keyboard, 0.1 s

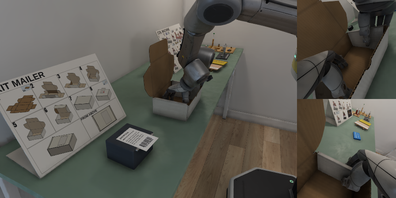R 211 471 1013, -32 94 -9, 43 22 88, 17, tips 16 32 133, 24 65 133, 6 67 133, -11 67 131. L 131 485 882, -1 100 0, 59 1 -80, 76, tips 11 -5 134, 25 -96 135, 7 -98 135, -12 -98 131. Base. Camera 1282, 0 45 89, 100 0 0

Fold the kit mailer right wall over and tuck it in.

R> k2 j1 x16 thumb 0 2 -1 L> x1
